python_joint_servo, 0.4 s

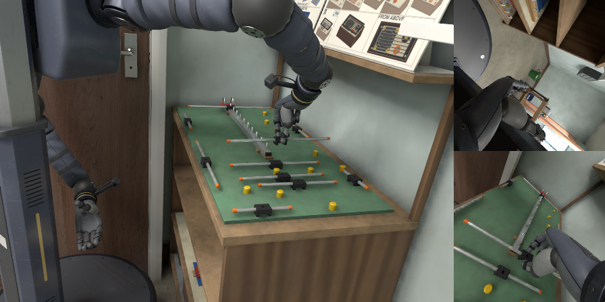R joints 63 100 -88 104 127 -44 -69, 374 -461 882, 0 0 -100, 64 77 0, 7, tips 15 31 124, 15 62 125, 6 44 65, -10 41 57, -21 41 52. L joints -6 4 -58 43 104 -70 12, -1 -103 621, -67 -57 48, 5 61 79, 96, tips 15 12 123, 21 -106 124, 4 -106 125, -13 -107 122, -28 -104 102. Torso joints 694. Base. Camera -488 -865 1217, 77 51 -38, 58 -81 9
right.servo_j([1.091, 1.739, -1.537, 1.811, 2.214, -0.763, -1.206])
right.gripper.move(0.007)
right.move_thumb(0.015, 0.031, 0.124)
right.move_index(0.015, 0.062, 0.125)
right.move_middle(0.006, 0.044, 0.065)
right.move_ring(-0.010, 0.041, 0.057)
right.move_little(-0.021, 0.041, 0.052)
left.servo_j([-0.106, 0.066, -1.008, 0.750, 1.822, -1.215, 0.206])
left.gripper.move(0.096)
left.move_thumb(0.015, 0.012, 0.123)
left.move_index(0.021, -0.106, 0.124)
left.move_middle(0.004, -0.106, 0.125)
left.move_ring(-0.013, -0.107, 0.122)
left.move_little(-0.028, -0.104, 0.102)
torso.move(0.694)
base.move(0.000, 0.000, 0.000)

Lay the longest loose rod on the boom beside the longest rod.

right.servo_j([1.121, 1.581, -1.437, 1.888, 1.955, -0.761, -0.820])
right.gripper.move(0.000)
right.move_thumb(0.016, 0.047, 0.119)
right.move_index(0.017, 0.047, 0.120)
right.move_middle(0.007, 0.045, 0.063)
right.move_ring(-0.010, 0.043, 0.056)
right.move_little(-0.022, 0.042, 0.051)
left.servo_j([-0.106, 0.065, -1.007, 0.749, 1.822, -1.214, 0.205])
